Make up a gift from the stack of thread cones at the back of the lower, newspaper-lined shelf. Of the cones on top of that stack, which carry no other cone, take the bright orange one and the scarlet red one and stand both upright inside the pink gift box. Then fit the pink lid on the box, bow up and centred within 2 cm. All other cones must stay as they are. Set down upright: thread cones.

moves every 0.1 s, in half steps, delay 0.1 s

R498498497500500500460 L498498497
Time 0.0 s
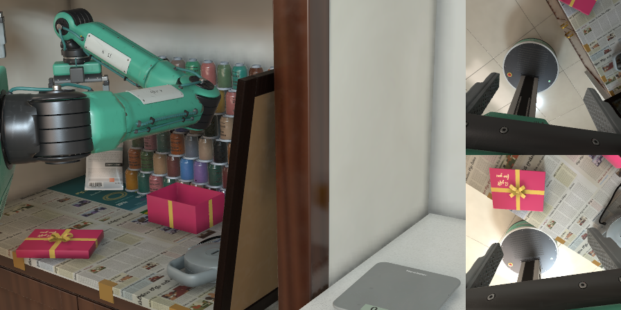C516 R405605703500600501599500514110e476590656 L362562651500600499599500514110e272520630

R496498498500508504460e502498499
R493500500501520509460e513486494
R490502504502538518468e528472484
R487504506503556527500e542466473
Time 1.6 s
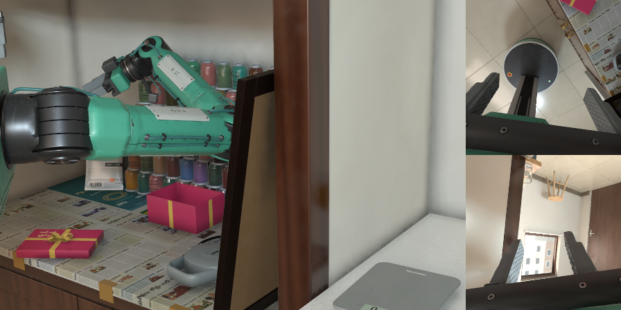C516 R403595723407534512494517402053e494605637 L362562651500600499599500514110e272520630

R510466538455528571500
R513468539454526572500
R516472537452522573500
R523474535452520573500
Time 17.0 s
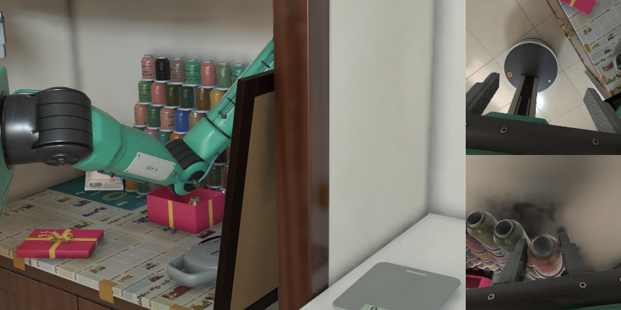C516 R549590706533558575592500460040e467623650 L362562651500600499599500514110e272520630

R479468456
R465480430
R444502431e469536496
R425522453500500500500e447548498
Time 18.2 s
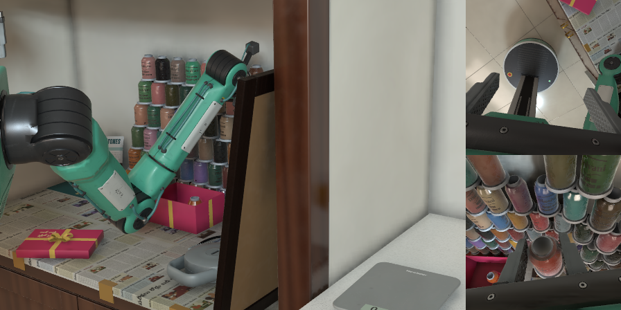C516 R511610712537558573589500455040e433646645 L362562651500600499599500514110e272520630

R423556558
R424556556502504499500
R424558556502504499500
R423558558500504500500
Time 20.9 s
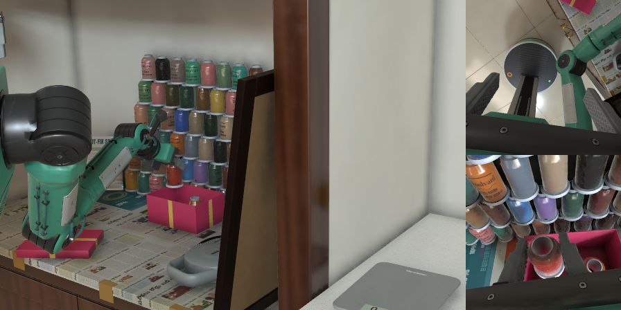C516 R457656757544557569585500447040e397651636 L362562651500600499599500514110e272520630

R499564498
R499572498
R498574497
R498566497
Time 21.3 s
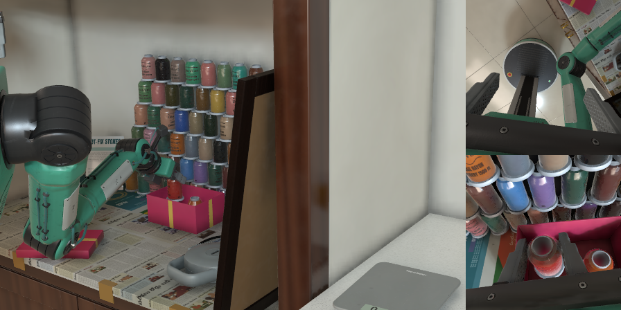C516 R457670757544558569584500446040e398655633 L362562651500600499599500514110e272520630

R499548498
R499532498
R499512498
R500504496500500500510
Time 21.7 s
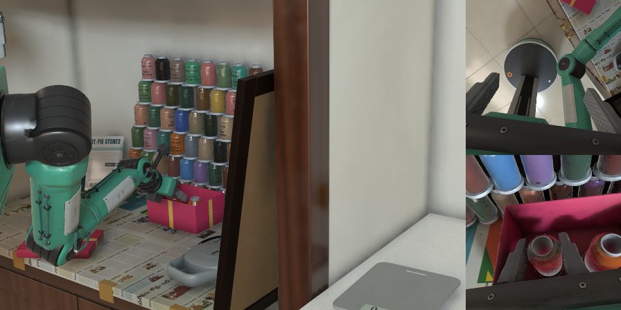C516 R457679757544557569585500447040e400656632 L362562651500600499599500514110e272520630

hold
hold
hold
R499494498
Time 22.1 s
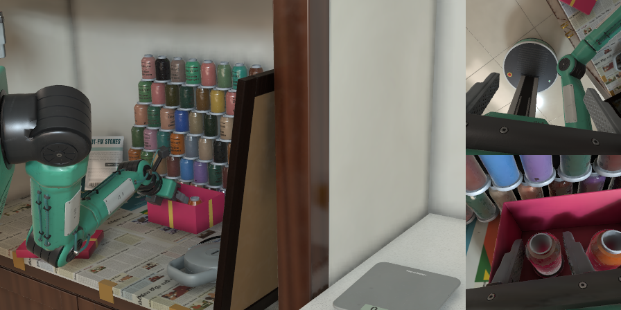C516 R457680757544557569585500447050e400656631 L362562651500600499599500514110e272520630

hold
hold
hold
R499478498
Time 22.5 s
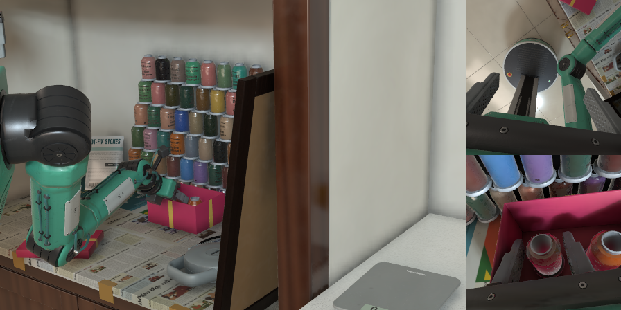C516 R457680757544557569585500447050e400656631 L362562651500600499599500514110e272520630

R499454498500500500540
R499422498500500500540
R501406497503498498540
R506412498511484491524
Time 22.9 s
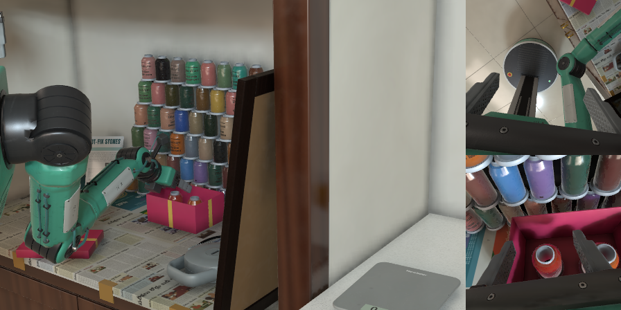C516 R457666757544557570585500447093e398654633 L362562651500600499599500514110e272520630

R512436497520470483500
R519462493520460480500
R520478490518456479500
R519484488509452480500
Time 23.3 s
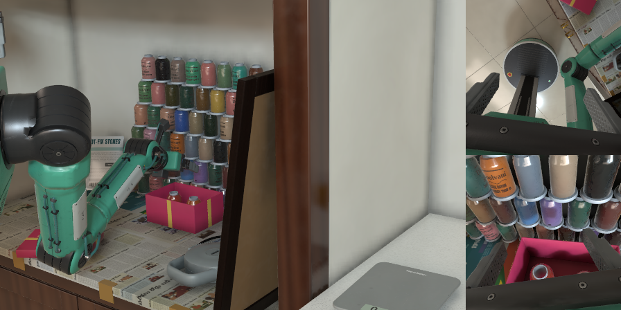C516 R460657756530542586595493470099e411662626 L362562651500600499599500514110e272520630

R515486486498450482500
R514484481488448484500
R512484478479450485500
R511484476471454485500
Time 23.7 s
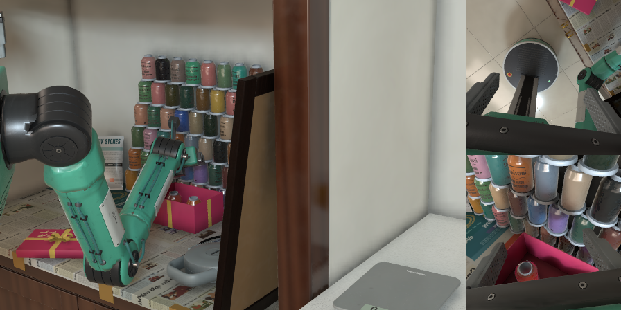C516 R462654753504546589598481506099e437665622 L362562651500600499599500514110e272520630

R511482476467456485500
R511482476463460486500
R513482475460464485500
R513480475459466484500
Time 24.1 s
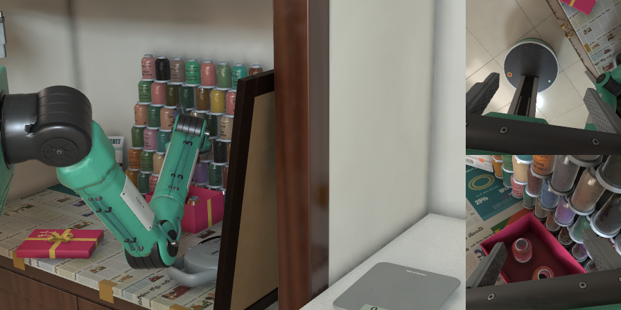C516 R465651749486568572589476539099e455656628 L362562651500600499599500514110e272520630

R513480475458470482500
R514478474457472480500
R515478476457474480500
R515478479457478478500
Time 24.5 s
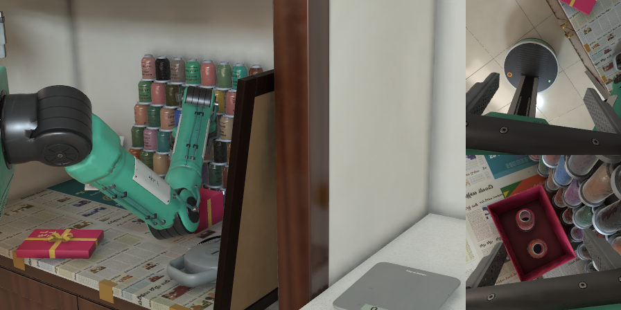C516 R468647744485588545575481563099e464642638 L362562651500600499599500514110e272520630

R515478479458480475500
R513478480459482474500
R515480483464484473500
R511484488474490478500
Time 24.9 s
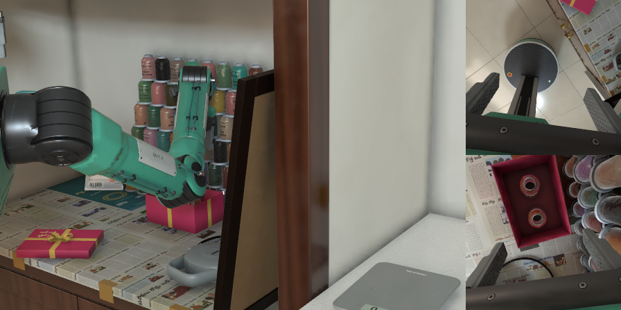C516 R471643741498599515563489577099e466628647 L362562651500600499599500514110e272520630

R508486490482494483500
R503492493490496492500
hold
hold
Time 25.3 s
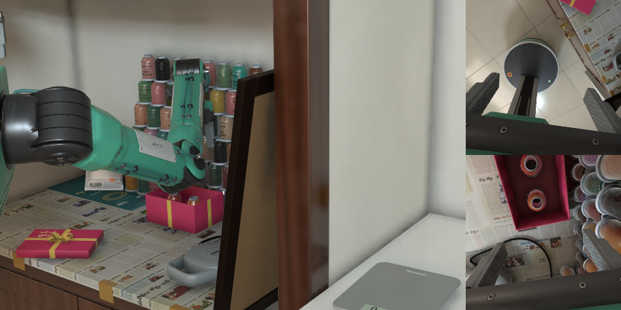C516 R472642740505600506560492580099e466624650 L362562651500600499599500514110e272520630

hold
hold
R496496498
R493496497
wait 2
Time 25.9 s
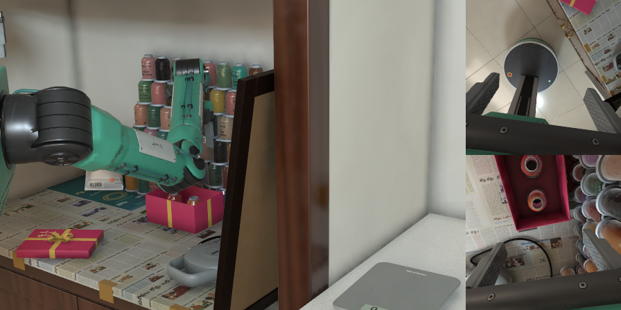C516 R472642740505600507560492580099e466624650 L362562651500600499599500514110e272520630

hold
R477500491500496500461
R453506482500492500500
R422512471497488499500
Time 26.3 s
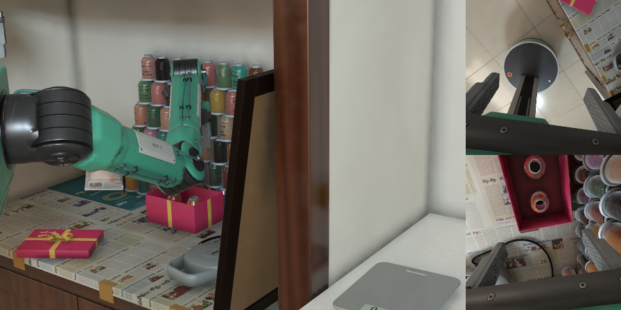C516 R467643739505600507558492581076e465626649 L362562651500600499599500514110e272520630

R404514464496484500500e488528489
R386516459497480502500e503518486
R379518456497478502500e510510489
R376522454495478503500e500508496
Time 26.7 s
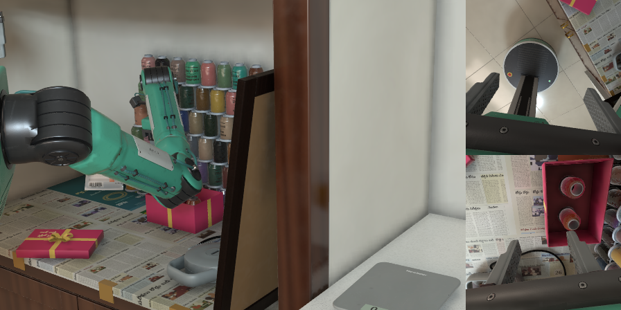C516 R445647731504600505546494588060e464631646 L362562651500600499599500514110e272520630

R373522453495478503490e488508500
R374520455495478503500e493494507
R374524455495478503500e500480514
R379532456497478502500e503470519
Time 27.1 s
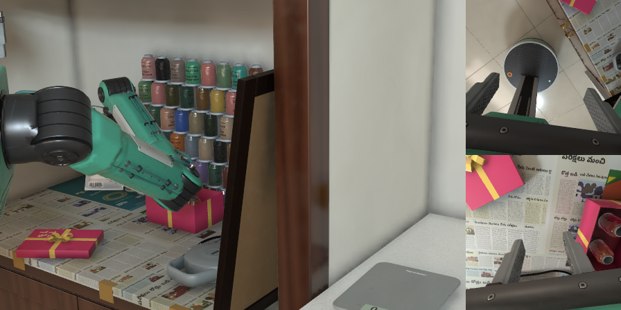C516 R419652722502600502531497595050e464631647 L362562651500600499599500514110e272520630

R382542457497480502500e498466523
R391556460497482502500e488474522
R401572464497482502500e468502513
R413584468499484503500e457528504
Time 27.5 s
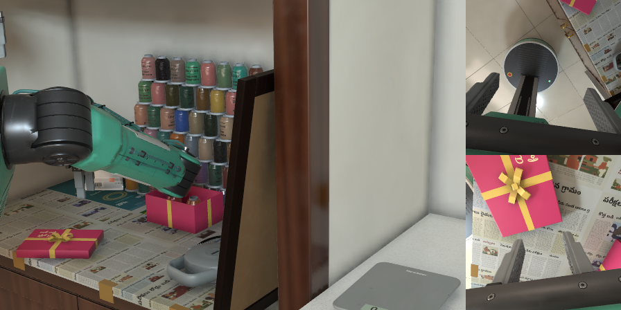C516 R396664714501600500518500598050e461627651 L362562651500600499599500514110e272520630

R426586474499488503500
R448570481500492500500
R464548485500494500500
R483524492
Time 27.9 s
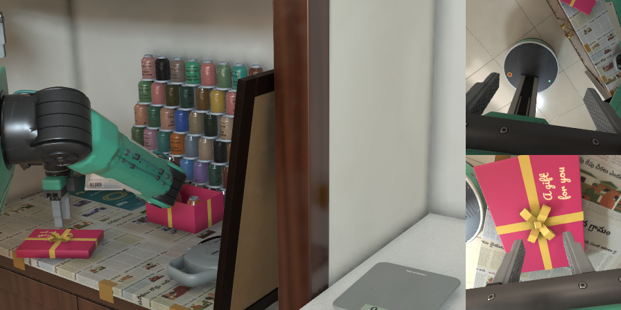C516 R384679710500600500511500599050e454633650 L362562651500600499599500514110e272520630

hold
R499498498
hold
hold
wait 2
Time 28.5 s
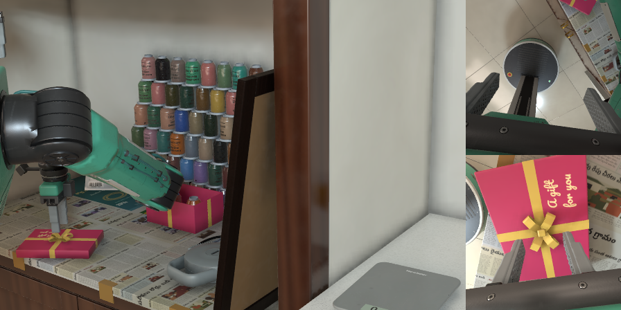C516 R383680710500600500510500599050e454634650 L362562651500600499599500514110e272520630

R502498499
hold
hold
hold
R497508495500500500496
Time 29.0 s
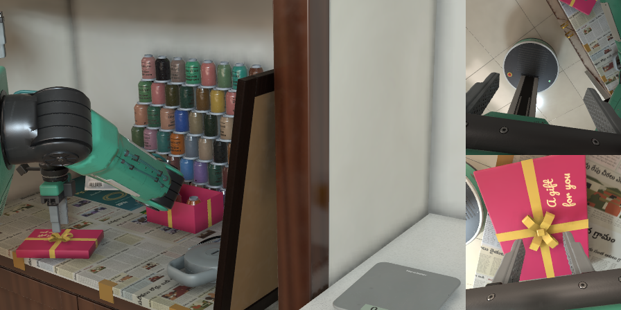C516 R383680710500600500510500599050e454634650 L362562651500600499599500514110e272520630

R494520494
R494528494
R496526498
R499526498
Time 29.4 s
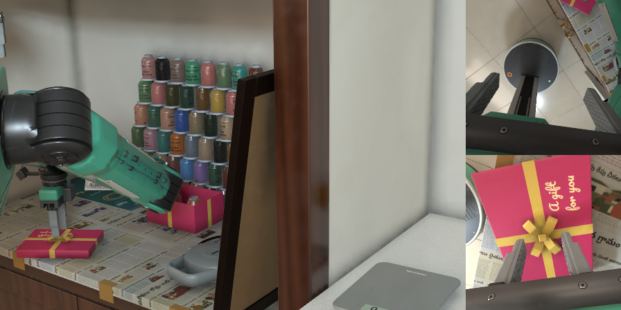C516 R383685709500600500510500599046e453636649 L362562651500600499599500514110e272520630

R499522498
R501512497
hold
hold
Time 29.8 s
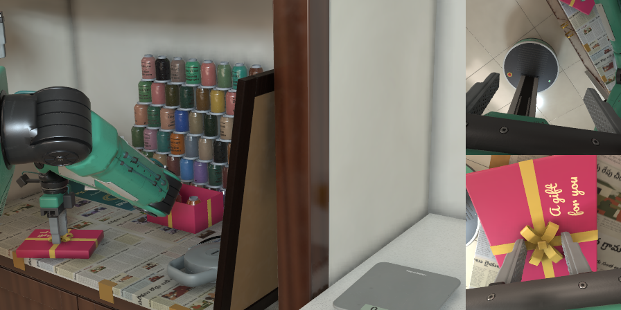C516 R383688710500600500510500599046e453637648 L362562650500600499599500514110e272520630

R499504498500498500467
hold
R500504496
hold
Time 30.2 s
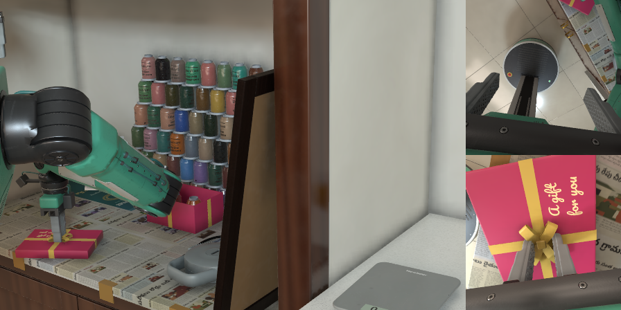C516 R382688710500600501510499600018e453637648 L362562651500600499599500514110e272520630

hold
R501504497497500499492
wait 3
R501486497
R503464498
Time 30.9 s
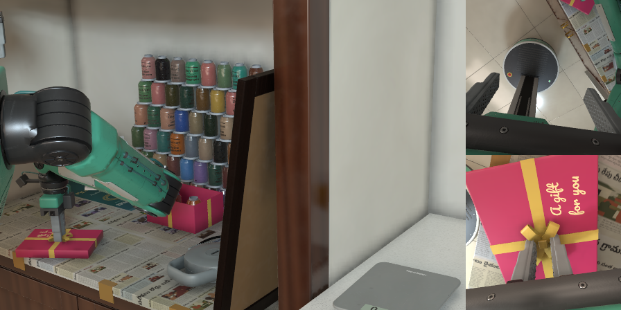C516 R382687709500600500510500600018e453636648 L362562651500600499599500514110e272520630

R520440509
R540430517
R558426527
R566430533
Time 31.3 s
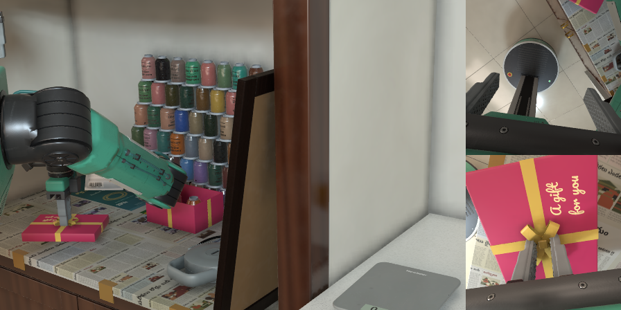C516 R390674713500600500510500600018e458631650 L362562651500600499599500514110e272520630

R571430537
R574434538500504500500
R577448539502510499500
R586462542502516499500
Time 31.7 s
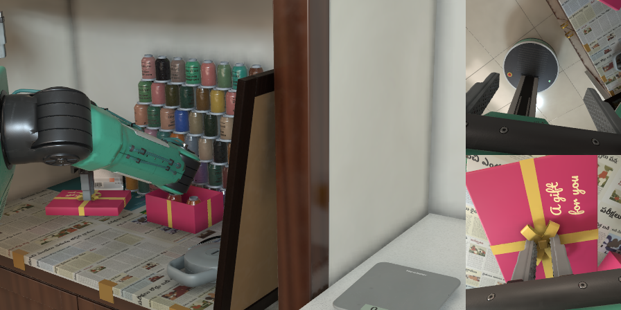C516 R406662722500600500513500599018e465623651 L362562651500600499599500514110e272520630

R590478544500524500500
R590492544500528500500
R591498546502530499500
R592498548502530499500
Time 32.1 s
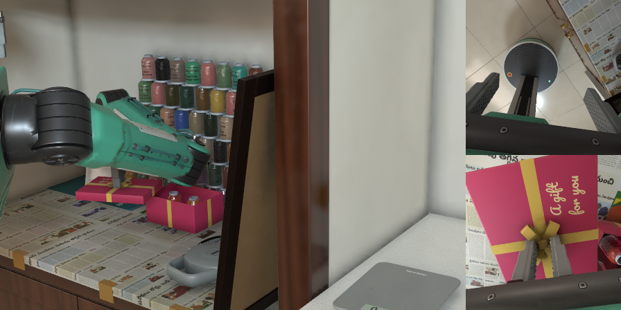C516 R425659731500600500531500595018e470619651 L362562651500600499599500514110e272520630

R594496547502528499500
R592496543501526497500
R590496544501524497500e495466518
R590498547502520499500
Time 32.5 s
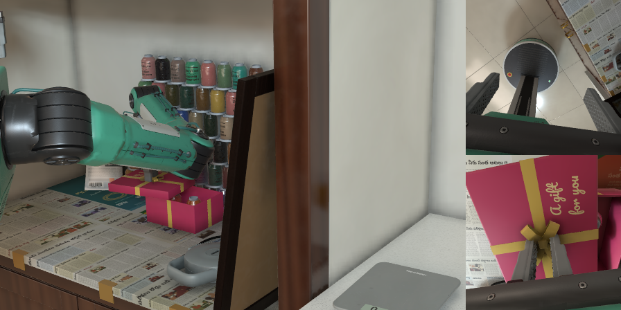C516 R445659742500600499549501587018e470614652 L362562651500600499599500514110e272520630

R587500544502518499500
R576508537502516499500
R548520524502512499500
R517530508
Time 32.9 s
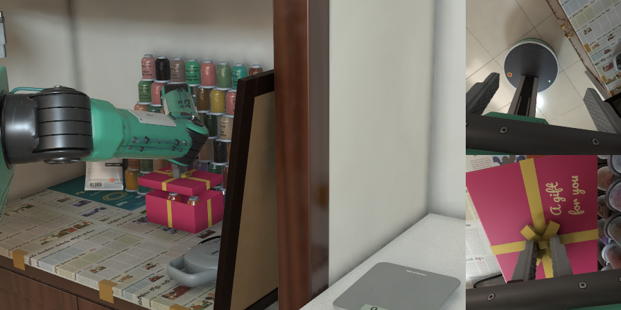C516 R461662750499600500559501581018e467609656 L362562651500600499599500514110e272520630

R500522500
hold
hold
hold
hold
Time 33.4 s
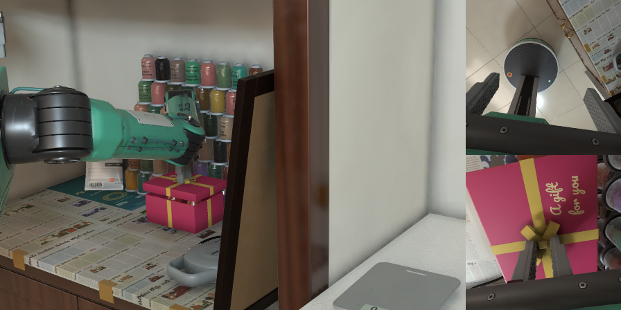C516 R461665750500600500559500581018e466610657 L362562651500600499599500514110e272520630

R497498495
hold
R497496495
hold
hold
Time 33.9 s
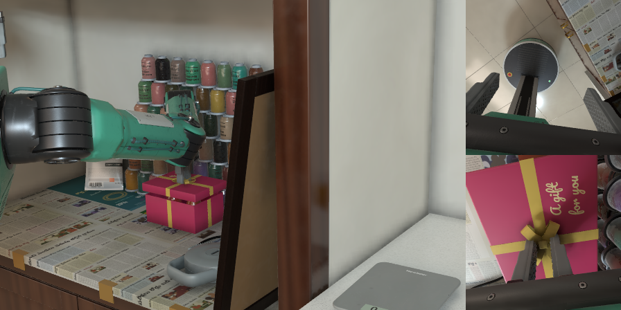C516 R461665750500600500559500581018e466610656 L362562651500600499599500514110e272520630

hold
R496502498500502500500
R494510499
R496514498500502500500
R497516495
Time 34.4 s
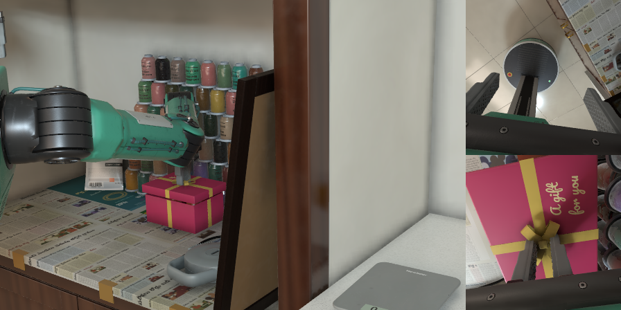C516 R461667750500600500560500580018e465611657 L362562651500600499599500514110e272520630

R497516495
R498516497
R499516498
R498514497
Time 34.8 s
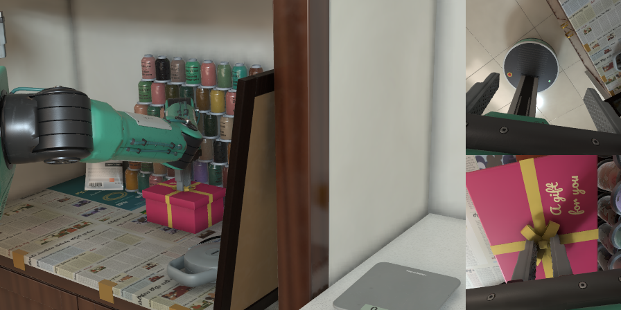C516 R461672750500600500560500580018e464612657 L362562651500600499599500514110e272520630

R498508497
hold
hold
hold
R500498496
